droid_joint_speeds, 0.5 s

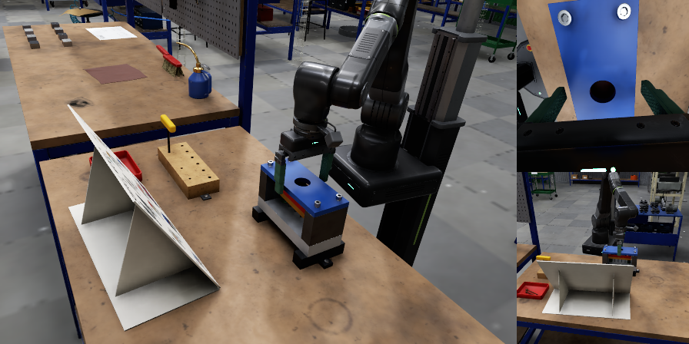R joints -40 31 84 0 65 -58, 475 266 148, 0 0 -100, 99 14 0, 110. Torso joints 457. Base. Camera 881 934 624, -35 -79 -51, -93 37 6

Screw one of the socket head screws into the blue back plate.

[-0.01, -0.05, -0.07, 0.00, 0.13, -0.39, 0.37, -0.001, 0.000, 0.000, 0.000]
